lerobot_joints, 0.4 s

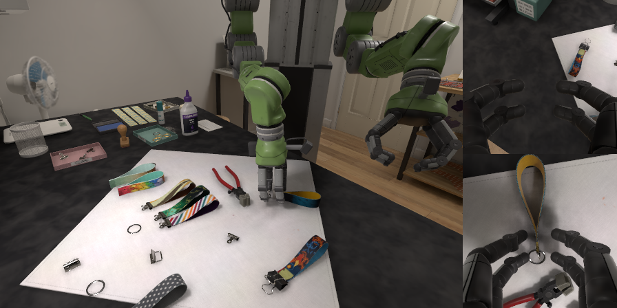R joints -20 5 63 26 44 -112 57, 544 10 28, 0 14 -99, 100 0 0, 30, tips 18 -23 146, 18 23 147, -18 23 146, -18 -23 147. L joints 10 -28 96 42 38 -87 96, 619 238 174, 61 -11 -79, -18 -98 0, 36, tips 18 26 130, 18 -26 131, -18 -26 130, -18 26 130. Torso joints 659. Base. Camera 1100 56 414, -86 -24 -46, -27 96 0
{"right_j1.pos": -20.4, "right_j2.pos": 5.4, "right_j3.pos": 63.1, "right_j4.pos": 25.9, "right_j5.pos": 43.7, "right_j6.pos": -111.5, "right_j7.pos": 57.2, "right_grip.pos": 24, "right_thumb_x.pos": 18.0, "right_thumb_y.pos": -23.5, "right_thumb_z.pos": 146.5, "right_index_x.pos": 18.4, "right_index_y.pos": 23.0, "right_index_z.pos": 146.9, "right_middle_x.pos": -18.4, "right_middle_y.pos": 23.0, "right_middle_z.pos": 146.4, "right_ring_x.pos": -18.4, "right_ring_y.pos": -23.3, "right_ring_z.pos": 146.6, "left_j1.pos": 10.0, "left_j2.pos": -27.9, "left_j3.pos": 95.6, "left_j4.pos": 41.7, "left_j5.pos": 38.4, "left_j6.pos": -87.2, "left_j7.pos": 95.7, "left_grip.pos": 29, "left_thumb_x.pos": 18.3, "left_thumb_y.pos": 26.0, "left_thumb_z.pos": 130.4, "left_index_x.pos": 18.4, "left_index_y.pos": -26.2, "left_index_z.pos": 130.8, "left_middle_x.pos": -18.4, "left_middle_y.pos": -25.9, "left_middle_z.pos": 130.1, "left_ring_x.pos": -18.4, "left_ring_y.pos": 25.9, "left_ring_z.pos": 130.1, "t1.pos": 659.4, "forward.pos": 0.0, "left.pos": 0.0, "turn_left.pos": 0.0}

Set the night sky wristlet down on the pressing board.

{"right_j1.pos": -20.4, "right_j2.pos": 5.0, "right_j3.pos": 65.5, "right_j4.pos": 25.5, "right_j5.pos": 44.9, "right_j6.pos": -113.8, "right_j7.pos": 58.5, "right_grip.pos": 25, "right_thumb_x.pos": 18.0, "right_thumb_y.pos": -24.3, "right_thumb_z.pos": 146.5, "right_index_x.pos": 18.4, "right_index_y.pos": 23.4, "right_index_z.pos": 147.0, "right_middle_x.pos": -18.4, "right_middle_y.pos": 23.1, "right_middle_z.pos": 146.3, "right_ring_x.pos": -18.4, "right_ring_y.pos": -23.3, "right_ring_z.pos": 146.5, "left_j1.pos": 9.9, "left_j2.pos": -27.9, "left_j3.pos": 95.6, "left_j4.pos": 41.7, "left_j5.pos": 38.4, "left_j6.pos": -87.2, "left_j7.pos": 95.7, "left_grip.pos": 29, "left_thumb_x.pos": 18.6, "left_thumb_y.pos": 26.6, "left_thumb_z.pos": 130.6, "left_index_x.pos": 18.4, "left_index_y.pos": -26.1, "left_index_z.pos": 130.9, "left_middle_x.pos": -18.4, "left_middle_y.pos": -25.9, "left_middle_z.pos": 130.0, "left_ring_x.pos": -18.4, "left_ring_y.pos": 25.9, "left_ring_z.pos": 130.0, "t1.pos": 659.4, "forward.pos": 0.0, "left.pos": 0.0, "turn_left.pos": 0.0}
